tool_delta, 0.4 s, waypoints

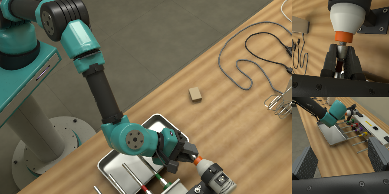R -482 689 331, 96 21 18, 24 -31 -92, 94. L 26 884 403, 84 54 -1, -50 76 -41, 17. Camera 978, -9 82 56, 99 11 0

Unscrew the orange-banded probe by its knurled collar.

R500500500 L499500501471500481483
